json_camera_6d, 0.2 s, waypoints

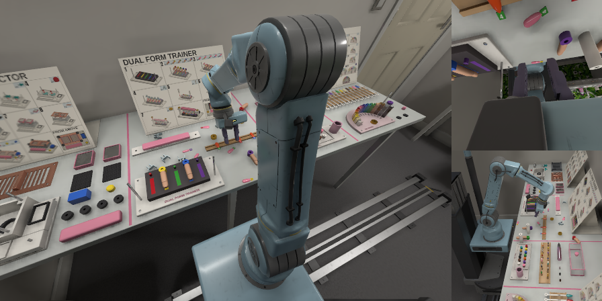R 8 -38 596, 16 88 44, 92 -30 27, 30. Base. Camera 502, 0 -66 -75
{"arm": {"position": [0.008, -0.038, 0.596], "rotation": [-0.368, -0.358, 0.858, 0.916, -0.301, 0.267], "gripper": 0.030}, "base": [0.000, 0.000, 0.000]}

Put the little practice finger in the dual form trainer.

{"arm": {"position": [0.053, -0.040, 0.617], "rotation": [-0.358, -0.286, 0.889, 0.913, -0.308, 0.269], "gripper": 0.031}, "base": [0.000, 0.000, 0.000]}
